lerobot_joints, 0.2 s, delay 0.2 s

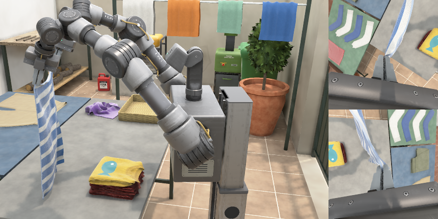R joints 146 9 -135 52 -73 58 45, 634 -212 542, 37 19 -91, 93 -8 36, 3. L joints 144 -10 -135 42 -67 64 61, 632 40 538, 37 -20 -91, -93 -8 -36, 3. Torso joints 688. Base. Camera 215 1282 923, -4 -93 -37, -100 3 1
{"right_j1.pos": 146.0, "right_j2.pos": 9.1, "right_j3.pos": -134.8, "right_j4.pos": 51.8, "right_j5.pos": -72.7, "right_j6.pos": 57.8, "right_j7.pos": 45.2, "right_grip.pos": 3, "left_j1.pos": 143.5, "left_j2.pos": -9.6, "left_j3.pos": -134.6, "left_j4.pos": 41.8, "left_j5.pos": -66.6, "left_j6.pos": 64.2, "left_j7.pos": 61.0, "left_grip.pos": 3, "t1.pos": 687.9, "forward.pos": 0.0, "left.pos": 0.0, "turn_left.pos": 0.0}

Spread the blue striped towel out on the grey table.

{"right_j1.pos": 146.0, "right_j2.pos": 9.1, "right_j3.pos": -134.8, "right_j4.pos": 51.8, "right_j5.pos": -72.8, "right_j6.pos": 57.8, "right_j7.pos": 45.3, "right_grip.pos": 0, "left_j1.pos": 143.5, "left_j2.pos": -9.6, "left_j3.pos": -134.5, "left_j4.pos": 41.9, "left_j5.pos": -66.6, "left_j6.pos": 64.1, "left_j7.pos": 61.0, "left_grip.pos": 5, "t1.pos": 687.9, "forward.pos": 0.1, "left.pos": 0.0, "turn_left.pos": 0.0}
